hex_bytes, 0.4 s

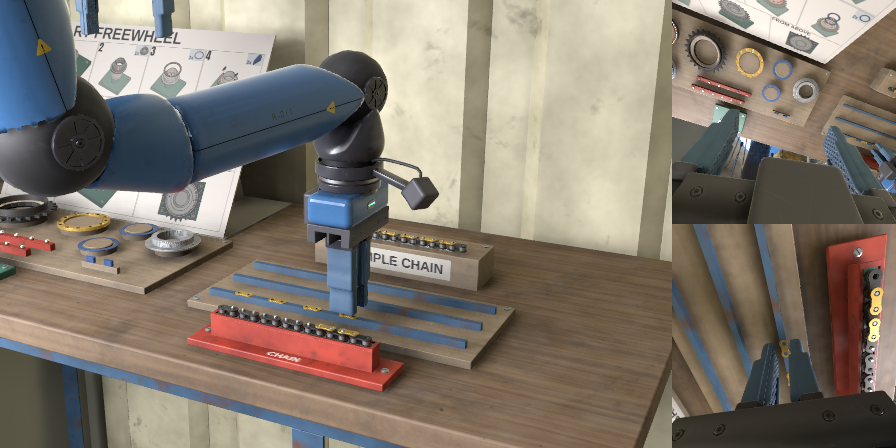R 14 382 910, 0 100 0, -46 0 -89, 16. L -265 127 1185, 0 100 0, 95 0 -30, 94. Base. Camera 420, 0 31 95, 100 0 0

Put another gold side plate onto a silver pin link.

7FF80383E800800800D50800800800800800800000800800800
